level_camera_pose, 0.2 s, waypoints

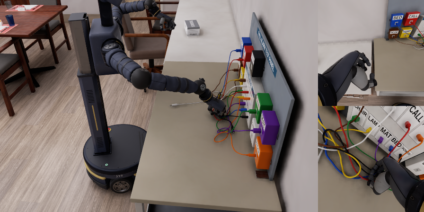R 274 942 1246, 0 100 5, 100 0 -10, 0, tips 18 42 106, 19 54 108, 7 44 68, -10 40 60, -21 40 54. L 37 716 1933, 10 87 -49, -98 0 -19, 13, tips 17 -27 107, 17 -67 107, 6 -43 74, -10 -40 66, -21 -39 59. Base. Camera 941, -2 57 82, 100 4 0
R569735561500600505600500490000t500500500i500500500m500500500r500500500l500500500 L509679733510587451402500481013t500500500i500500500m500500500r500500500l500500500 B500500500

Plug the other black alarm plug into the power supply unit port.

R568734561t506529470i509469469m500500497r500501498l500500499 Ll500501499
